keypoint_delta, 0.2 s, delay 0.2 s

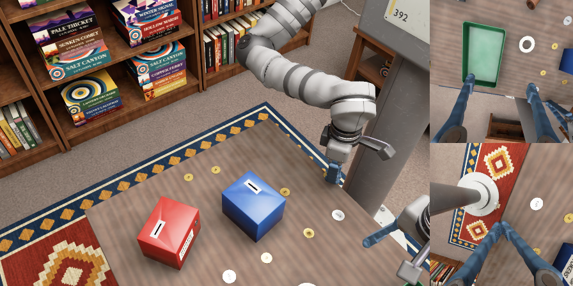R 267 769 541, 6 100 0, -46 3 -89, 0. L 296 631 247, 0 100 0, -55 0 84, 124. Camera 790, -2 76 65, 100 3 0

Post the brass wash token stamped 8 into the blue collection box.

R517498520488506492441491454 L500500500
